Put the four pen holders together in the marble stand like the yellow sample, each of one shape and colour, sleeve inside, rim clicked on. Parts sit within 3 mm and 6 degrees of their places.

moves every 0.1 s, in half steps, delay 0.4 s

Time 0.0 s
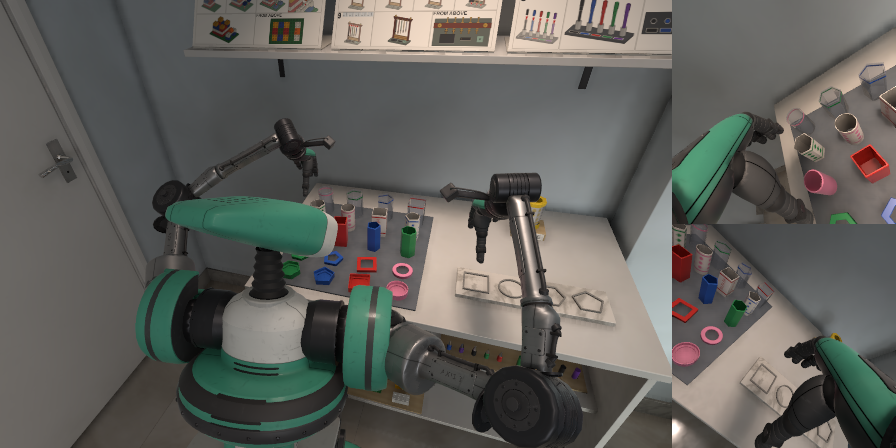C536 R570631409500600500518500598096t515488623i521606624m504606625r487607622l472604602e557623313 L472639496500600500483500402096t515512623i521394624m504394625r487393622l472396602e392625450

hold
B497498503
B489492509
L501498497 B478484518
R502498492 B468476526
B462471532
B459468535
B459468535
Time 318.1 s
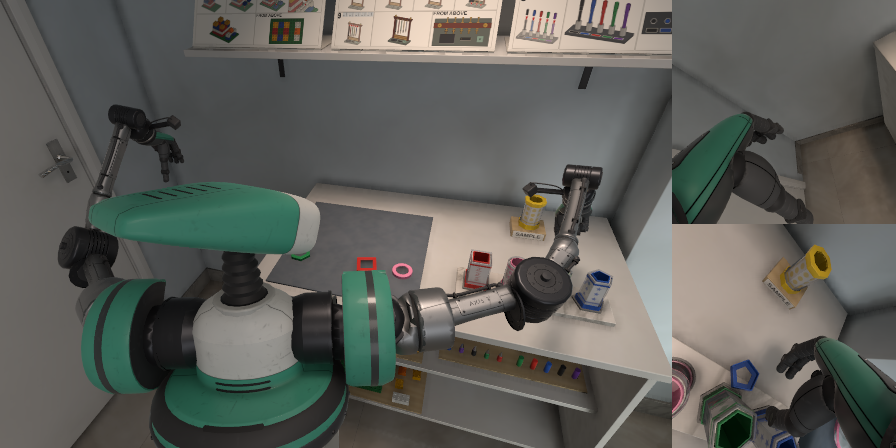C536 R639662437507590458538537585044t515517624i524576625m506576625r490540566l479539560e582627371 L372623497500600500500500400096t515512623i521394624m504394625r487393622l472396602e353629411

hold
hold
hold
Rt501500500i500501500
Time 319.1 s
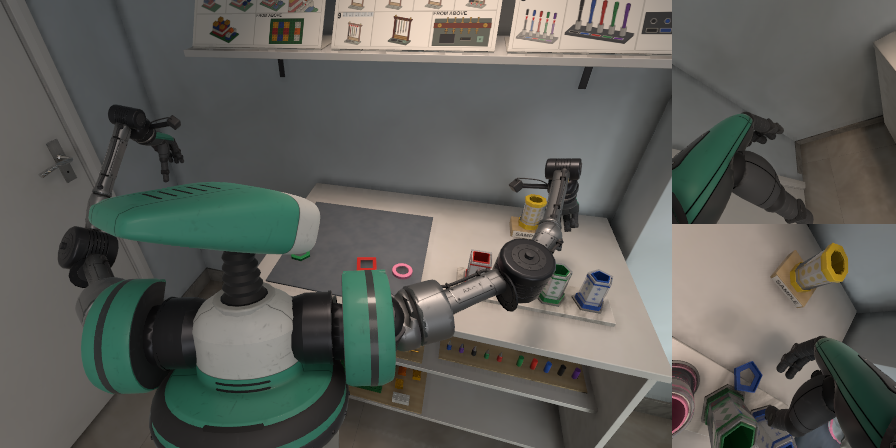C536 R637663441508585449539545581044t518518625i524579625m507577626r490540566l479539560e579625378 L372623497500600500500500400096t515512623i521394624m504394625r487393622l472396602e353629411

Rt488518486i500505495m499504496l489539486
Rt497499502i496489511m499491507r500505495l499509494
Rt497484511i490459527m499454517r501477515l501492506
Rt488470514i490426528m500411498r504425517l509459513
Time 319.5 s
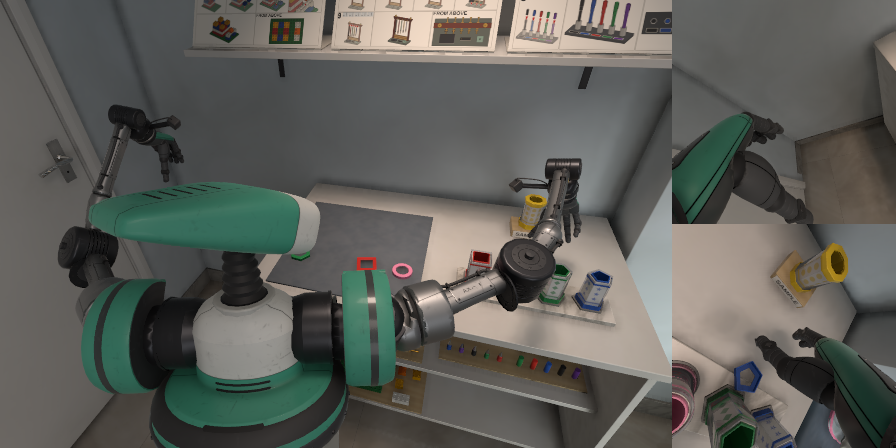C536 R637663441508585449539545581041t572584588i527638603m505643611r483612619l465576606e579625378 L372623497500600500500500400096t515512623i521394624m504394625r487393622l472396602e353629411

Rt475458507i495420515m502412465r507402481l518429491
Rt469459495i499447502m503444450r507424454l518435465
Rt477472492i501476497l519466460
Rt486484494i500495499l507495474
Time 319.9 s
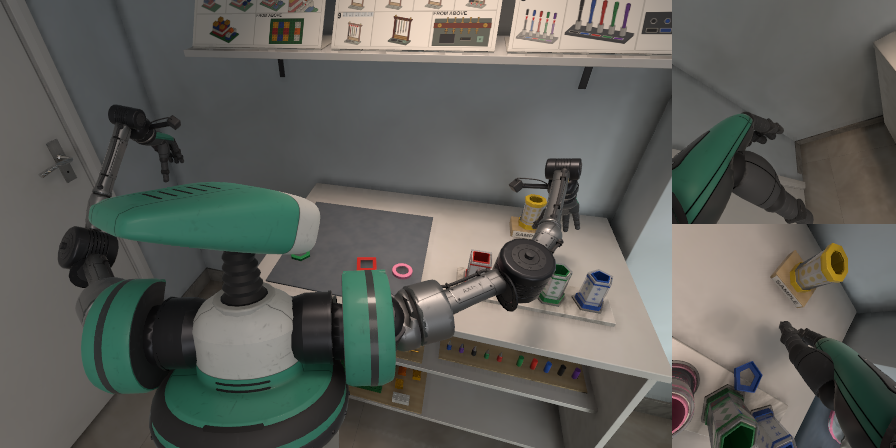C536 R637663441508585449539544581019t558598580i522630611m504633618r482639604l457614594e579625378 L372623497500600500500500400096t515512623i521394624m504394625r487393622l472396602e353629411

Ri501497499m500499496r500499493l500499490
R499504498t497497499i500496499r500500495l500500495
R499520496t498498499i500496499
R498542491i500497499
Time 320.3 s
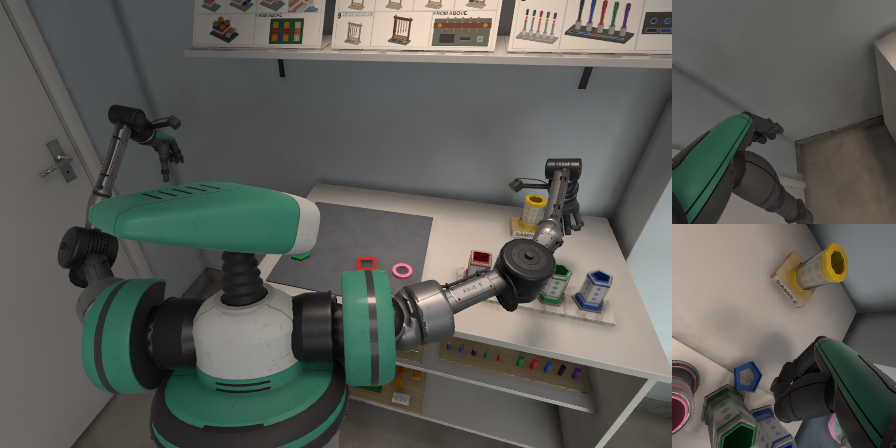C536 R637663441508585449539544581000t529551584i516554626m506544578r490540575l478540570e579625378 L372623497500600500500500400096t515512623i521394624m504394625r487393622l472396602e353629411

R499568488
R498584484
R498582484
R497568487
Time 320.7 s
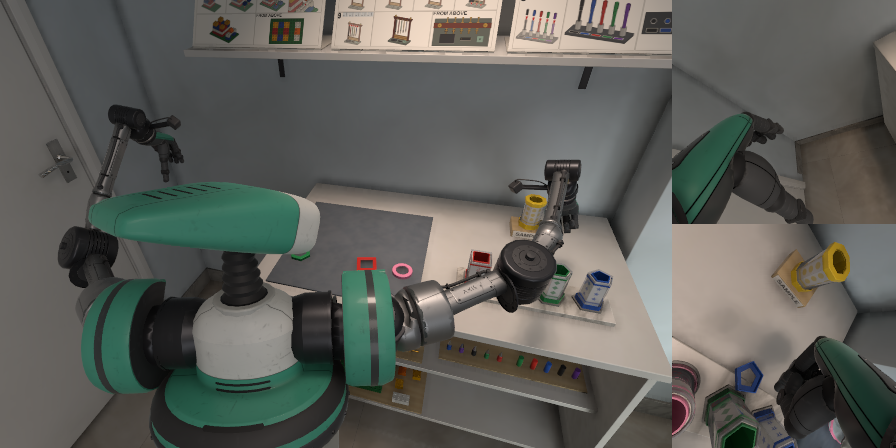C536 R637664440508585449539545581000t522545581i517550625m506543574r490540567l478539560e580626377 L372623497500600500500500400096t515512623i521394624m504394625r487393622l472396602e353629411

R497550492
R499536496
R500526500
R501522502
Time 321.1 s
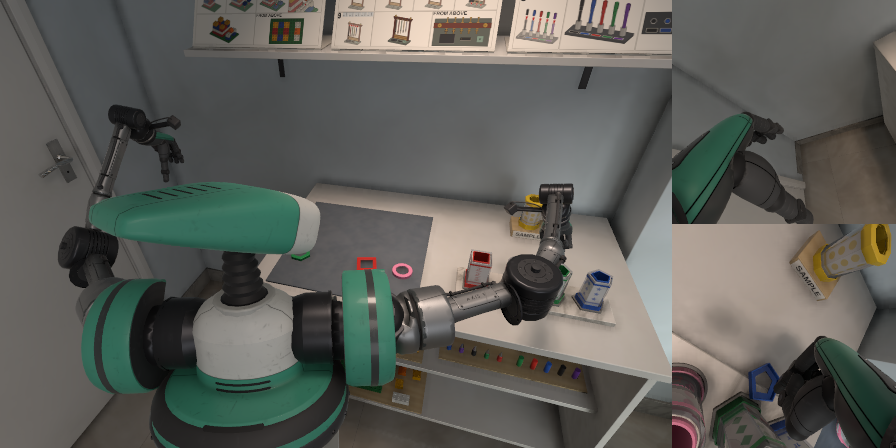C536 R637680438509585448539545580000t521545580i517548624m506543574r490540566l478539560e582630372 L372623497500600500500500400096t515512623i521394624m504394625r487393622l472396602e353629411

R500514513
R499504521
R499500531e491490537
R498498537
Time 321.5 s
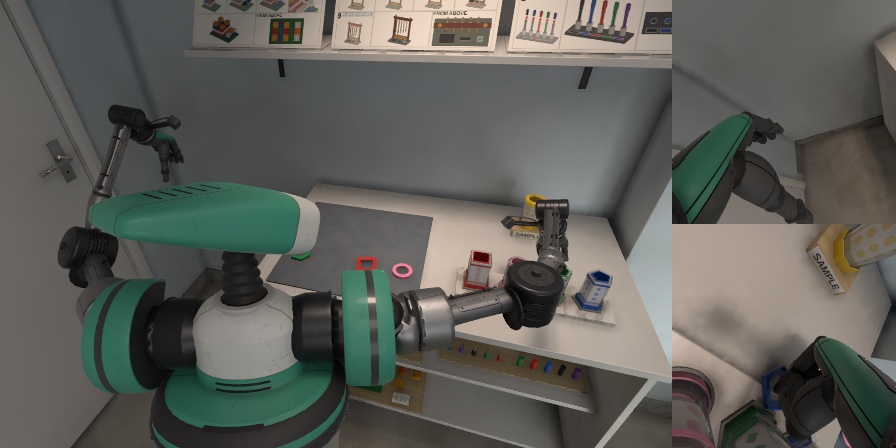C536 R636689437509585448539545580000t521545580i517548624m506543574r490540566l478539560e582632370 L372623497500600500500500400096t515512623i521394624m504394625r487393622l472396602e353629411

R498496540503500498500i500498500
R493500540506498498500i500501500
R487500545512496496500
R482500552515494493500
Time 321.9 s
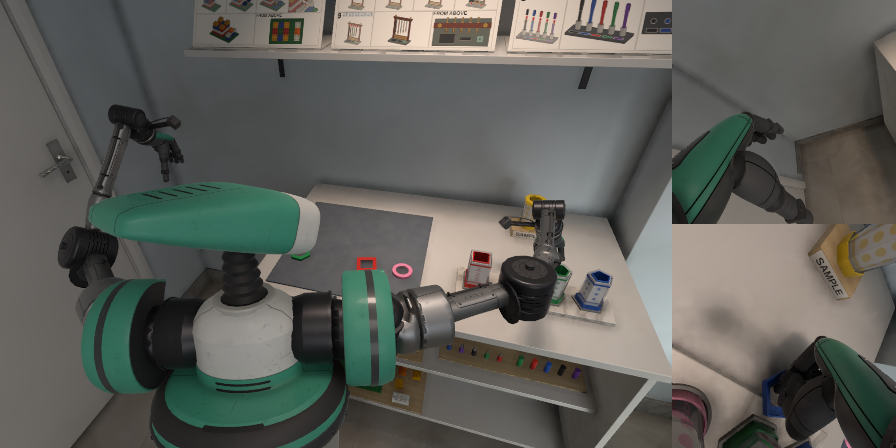C536 R636691441508585448539545580000t521545580i517547624m506543574r490540566l478539560e581631375 L372623497500600500500500400096t515512623i521394624m504394625r487393622l472396602e353629411

R477498553517494492500i500502501
R476500551517494492500
R471500545520492493500
R465500540518490494500i499503501
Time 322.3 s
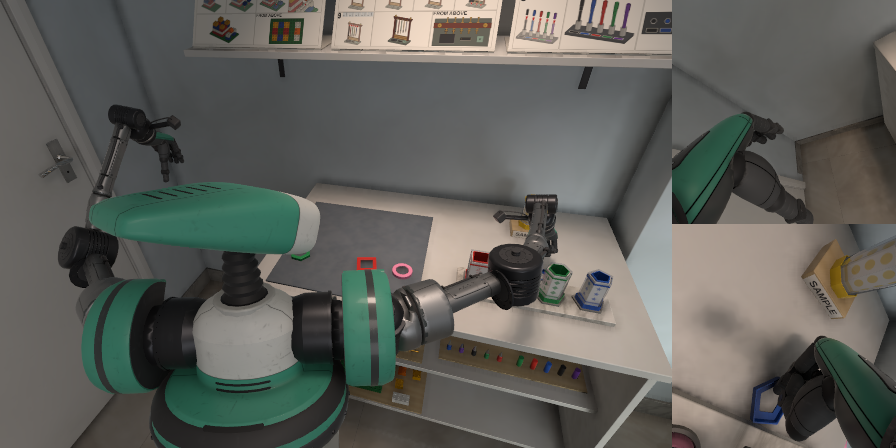C536 R635691450510587452539541583000t521544580i518546624m506543574r490540566l478539560e578630382 L372623497500600500500500400096t515512623i521394624m504394625r487393622l472396602e353629411

R460500533518490494500
R456502531518488497500i499503501
R454502525518488497500i499503501
R450502520518488497500
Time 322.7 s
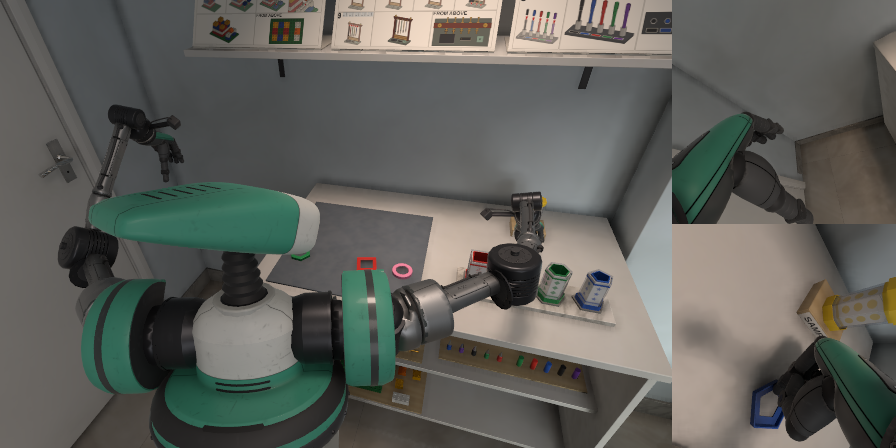C536 R631691461518592464537528589000t521544580i518546624m506543574r490540566l478539560e578631382 L372623497500600500500500400096t515512623i521394624m504394625r487393622l472396602e353629411

R448504517518488497500i499503501
R445504517513488497500
R441504515509492498500
R438504515504494499500
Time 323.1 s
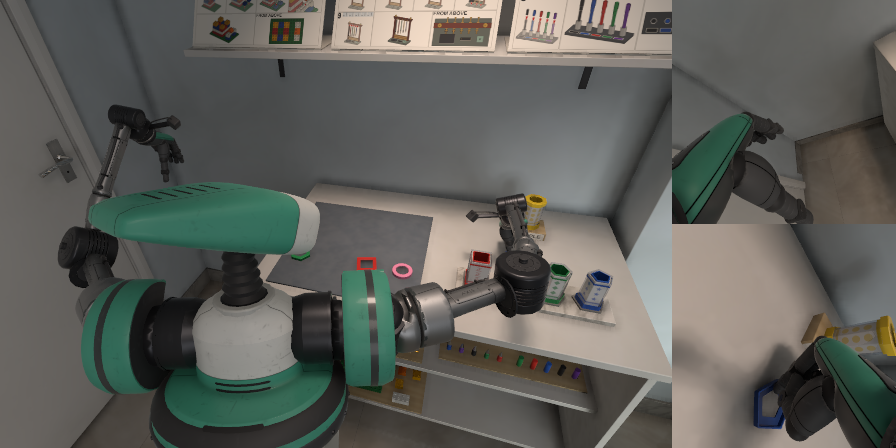C536 R622690469524594477530515594000t521544580i517547624m506543574r490540566l478539560e580631377 L372623497500600500500500400096t515512623i521394624m504394625r487393622l472396602e353629411

R436504511503496500500
R434504510501496502500
R435504507501496502500
R435504507503496500500
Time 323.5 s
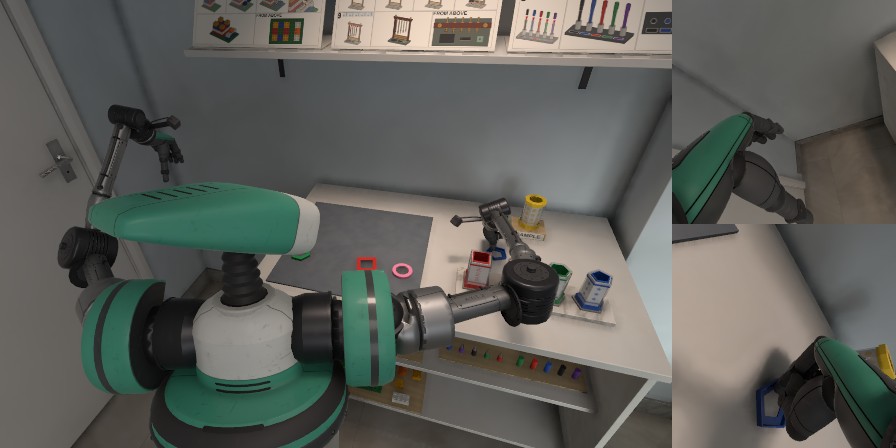C536 R611690473528595489523504597000t521544580i517548625m506543574r490540566l478539560e581632372 L372623497500600500500500400096t515512623i521394624m504394625r487393622l472396602e353629411

R435504507502496499500
R440504508500496500500e499490508
R454504505500498500500i499500500e497490510
R471502502500498500500i500499500e498496507
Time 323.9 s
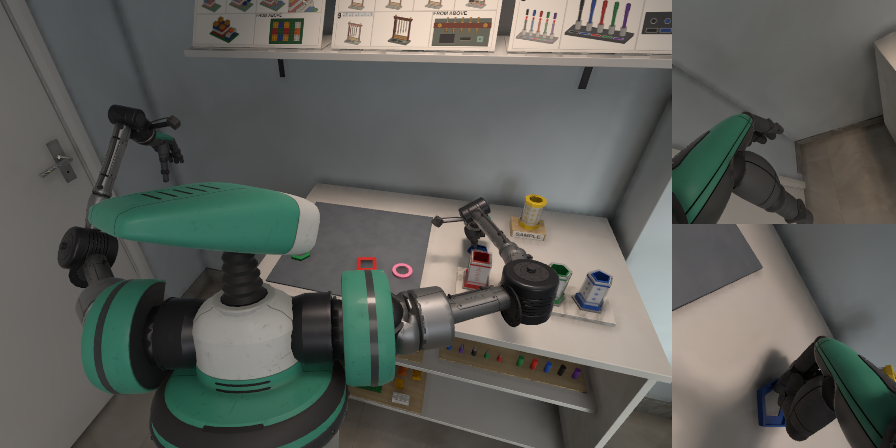C536 R598690476528596492520502598000t521544580i517549625m506543574r490540566l478539560e581632372 L372623497500600500500500400096t515512623i521394624m504394625r487393622l472396602e353629411

R490492500
R503476498
R509456498
R507446500
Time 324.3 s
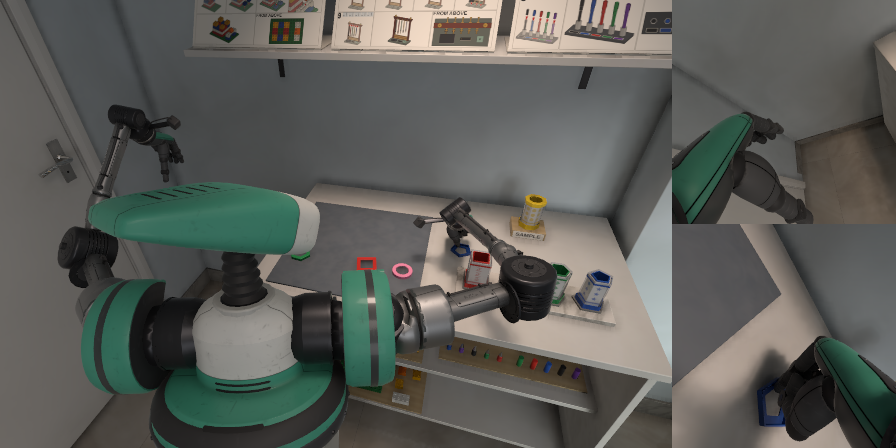C536 R586690478529595495518500598000t521544580i517549625m506543574r490540566l478539560e581631374 L372623497500600500500500400096t515512623i521394624m504394625r487393622l472396602e353629411

R507450500
R503466498
R502482499
hold
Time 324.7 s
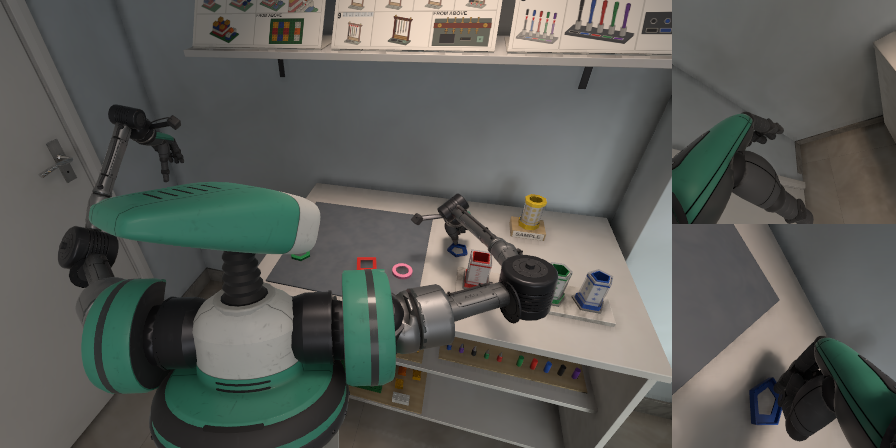C536 R585686478529595495517500599000t521544580i517548625m506543574r490540566l478539560e581631374 L372623497500600500500500400096t515512623i521394624m504394625r487393622l472396602e353629411

hold
hold
Rt500500503i499504501
Rt499498518i498519504
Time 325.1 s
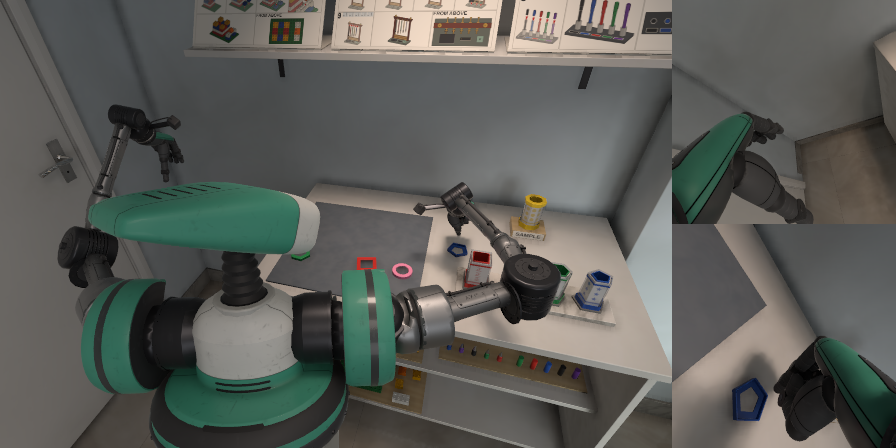C536 R586678478529596495517500599000t521544580i517548625m506543574r490540566l478539560e581630373 L372623497500600500500500400096t515512623i521394624m504394625r487393622l472396602e353629411

Rt497480539i498537504
Rt495452540i499547499
Rt496447525i500536497l501500500
Rt498465507i500525495
Rt499484498
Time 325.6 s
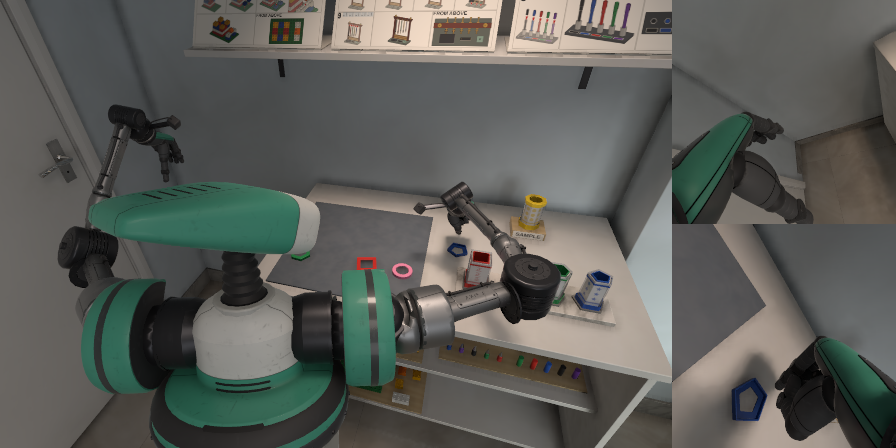C536 R586678478529595494517501599000t520544590i516559627m506543574r490540566l478539560e581630373 L372623497500600500500500400096t515512623i521394624m504394625r487393622l472396602e353629411

Rt500494498
hold
hold
hold
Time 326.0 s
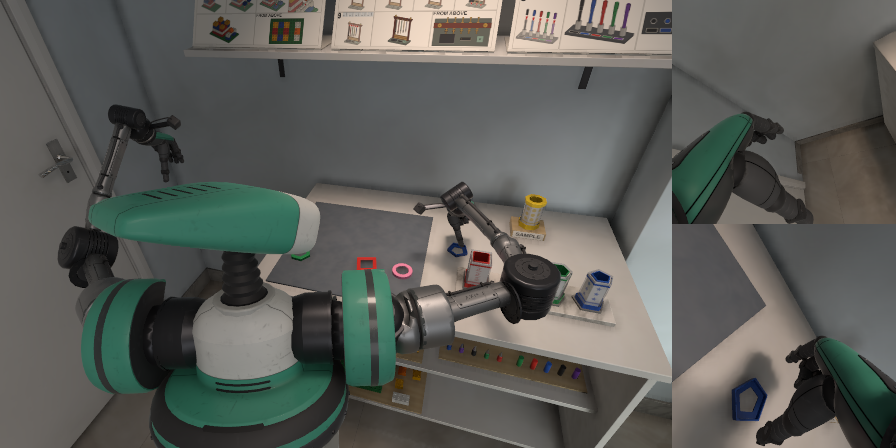C536 R586678478529595494517501599065t516493624i515603625m506543574r490540566l478539560e581630373 L372623497500600500500500400096t515512623i521394624m504394625r487393622l472396602e353629411

hold
R499502498501500494500t500510502i500497501
R498506497499500488500t500511502i500491502
R496510495498498484500i500489501
R495512494497496480500t499506500i500493500
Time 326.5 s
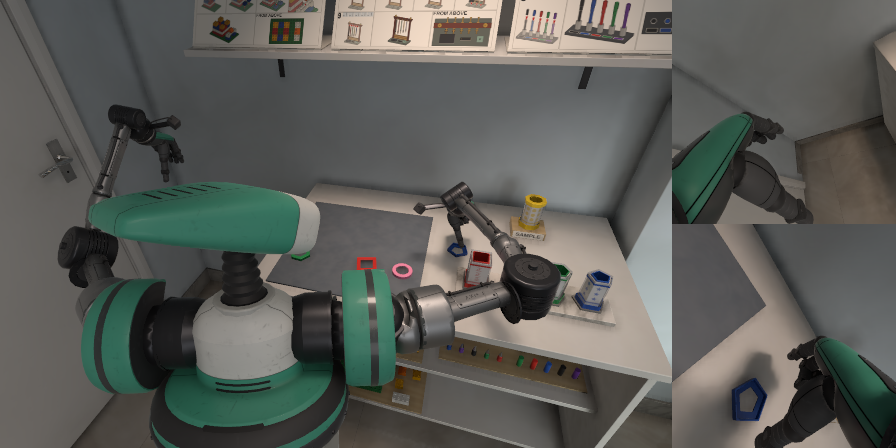C536 R586678478529595494517501599071t515488623i515605624m506543574r490540566l479539560e581630373 L372623497500600500500500400096t515512623i521394624m504394625r487393622l472396602e353629411

R495514494497498477500i500496500
R494514495497498477500t500503500i500497500
R494514495497498477500t500508501i500491501m500500497r500500498l500500498
R494514495497496477500t500501500i500499500m500501500r500501500l501500500
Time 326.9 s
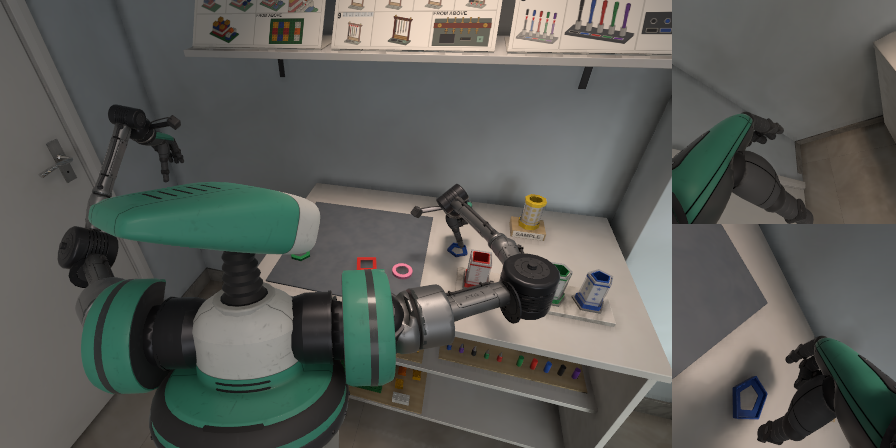C536 R585680477536593494516500599057t515498625i515597626m506543574r490540566l479539560e581630373 L372623497500600500500500400096t515512623i521394624m504394625r487393622l472396602e353629411

R495514494497496477500t500499500m500500501
R495514494497498477500r500500501l500500501
R495514494497498477500
R495514494496498478500
